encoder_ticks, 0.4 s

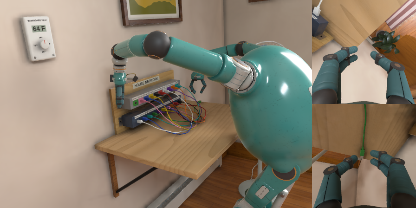R joints 100 69 -86 72 94 -77 1, 604 -381 95, 8 -9 -99, 91 40 4, 29, tips 0 -24 146, 12 22 146, -12 23 147. L joints 140 86 -123 90 110 -77 -22, 525 416 233, 11 7 -99, -71 70 -3, 30, tips 0 24 146, 12 -23 147, -12 -23 146. Torso joints 438. Base. Camera -387 1195 553, 64 -72 -27, -76 -64 -9
3185,2836,1065,2870,3120,1171,2064,29,0,-24,146,12,22,146,-12,23,147,3641,3031,654,3070,3302,1167,1798,30,0,24,146,12,-23,147,-12,-23,146,438,0,0,2048

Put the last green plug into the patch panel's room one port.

3152,2802,1061,2781,3121,1180,2092,30,0,-25,146,12,23,146,-12,23,147,3642,3031,654,3070,3302,1167,1798,30,0,25,145,12,-23,146,-12,-23,146,438,0,0,2048
